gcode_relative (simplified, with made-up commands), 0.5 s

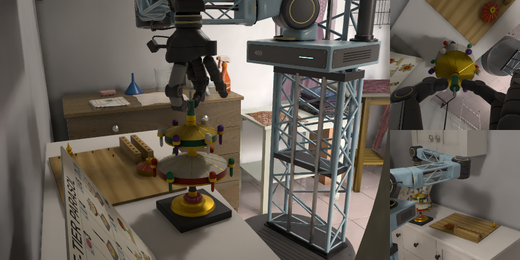R 694 218 1070, 1 0 -100, -91 -42 -1, 25, tips 0 -26 157, 30 125 157, 0 23 160, -30 125 157. Base. Camera 1204 898 1283, -58 -76 -30, -79 61 -2

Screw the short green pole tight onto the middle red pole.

G91 G1 X0.2 Y-0.9 Z-0.1 A0.0 B0.3 C26.1 S25.9
